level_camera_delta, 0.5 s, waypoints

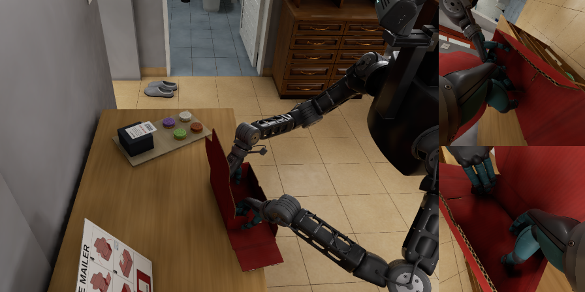R 89 1001 902, 5 100 -6, -72 0 -69, 62, tips 15 7 125, 24 85 125, 6 83 124, -10 40 66. L 126 980 720, -48 87 -11, 22 0 -97, 21, tips 15 -30 123, 20 -66 124, 4 -67 125, -13 -64 122. Base. Camera 1017, 3 66 75, 100 -5 0

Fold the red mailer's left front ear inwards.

R506524502501500497499t500510500i500499500m498519503r500500501 L552424481509485501549t501526501i501477502m500477500r500475499 B500500500
